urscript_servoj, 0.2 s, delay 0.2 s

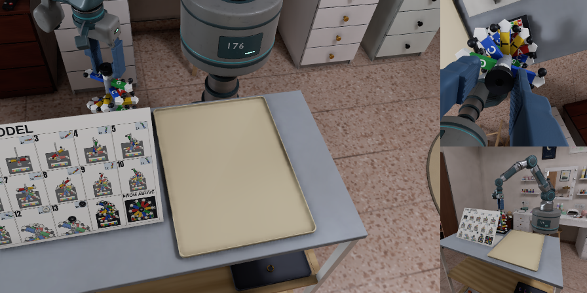R joints 49 31 95 0 54 164, 409 -431 257, 0 0 -100, -53 -85 0, 40. Torso joints 245. Base. Camera 1182 -360 962, -57 18 -80, 21 97 8
servoj([0.8498, 0.5469, 1.6577, -0.0014, 0.9338, 2.8539])
rq_move(142)
set_torso([0.245])
set_base([0.000, 0.000, 0.0000])

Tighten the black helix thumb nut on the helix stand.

servoj([0.8433, 0.5684, 1.6213, -0.0022, 0.9503, 2.2785])
set_base([0.000, 0.000, 0.0001])
